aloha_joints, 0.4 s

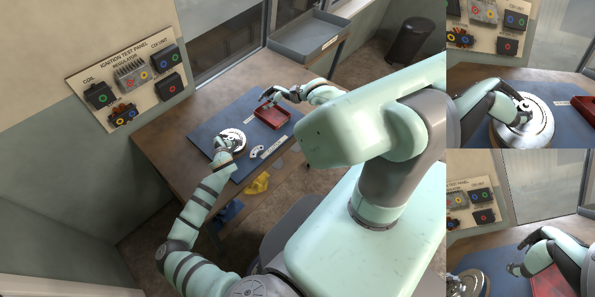R joints 12 54 3 126 60 -59 100, 521 -270 904, 39 72 -57, 88 -48 0, 20, tips 12 17 104, 13 62 105, 5 37 62. L joints 57 26 -58 102 25 -58 132, 533 -102 830, 11 -81 -57, -99 -14 1, 11, tips 12 -23 104, 12 -56 105, 5 -37 59. Torso joints 175. Base. Camera 124 232 1529, 46 -33 -82, -68 -73 -9
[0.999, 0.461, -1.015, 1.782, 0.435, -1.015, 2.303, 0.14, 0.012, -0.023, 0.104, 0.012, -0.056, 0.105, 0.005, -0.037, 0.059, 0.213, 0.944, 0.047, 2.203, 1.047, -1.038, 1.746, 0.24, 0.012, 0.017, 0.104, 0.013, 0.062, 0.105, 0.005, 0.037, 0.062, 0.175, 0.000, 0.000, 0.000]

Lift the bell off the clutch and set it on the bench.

[1.064, 0.498, -0.986, 1.860, 0.548, -1.115, 2.330, 0.00, 0.016, -0.051, 0.093, 0.018, -0.028, 0.092, 0.005, -0.037, 0.056, 0.212, 0.944, 0.047, 2.205, 1.045, -1.038, 1.746, 0.25, 0.012, 0.017, 0.104, 0.012, 0.062, 0.105, 0.005, 0.036, 0.062, 0.175, 0.000, 0.000, 0.000]
